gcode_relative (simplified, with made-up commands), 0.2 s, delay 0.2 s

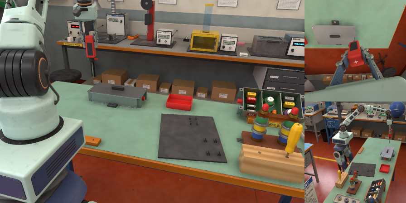R 662 168 298, 15 4 -99, -28 96 -1, 41. Base. Camera -371 -411 555, 87 21 -45, 25 -97 3

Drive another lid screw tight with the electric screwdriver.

G91 G1 X17.4 Y0.2 Z-16.4 A0.0 B0.0 C0.0 S29.5
